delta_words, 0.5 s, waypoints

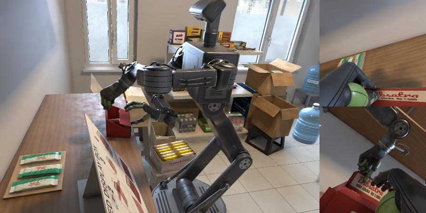R -109 525 1006, -90 33 -30, -33 -94 -6, 66, tips 16 10 125, 21 88 126, 4 94 125, -12 90 121, -28 92 108. L -219 464 968, -21 97 12, 80 9 59, 0, tips 12 -43 124, 17 -51 126, 6 -45 63, -10 -43 56, -22 -42 51. Base. Camera 597, 3 42 91, 100 -7 0

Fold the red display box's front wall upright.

R left 7 down 9 near 1 tipaway 2 tipright 13 close 18t500509500i500492500m500490500r500489500l500490501 L down 4 tipaway 0t511467481i507531483m500500500r500500500l501501501
